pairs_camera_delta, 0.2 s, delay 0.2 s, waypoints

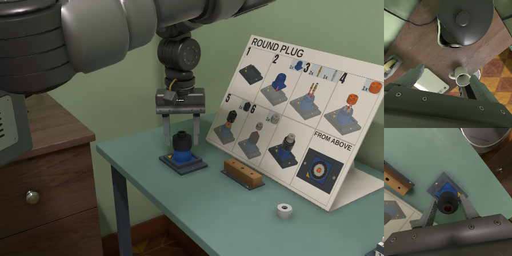R -24 27 1069, 2 92 39, -100 2 1, 55. L -645 -222 1143, 2 92 39, 91 15 -39, 110. Base. Camera 502, -2 -92 -39

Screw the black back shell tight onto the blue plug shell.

R: position x=+0 y=-1 z=+0 rotation rx=-0.7 ry=-29.5 rz=-12.4 | L: position x=+1 y=+0 z=+0 | base forward=-1 left=+0 turn_left=+0.0
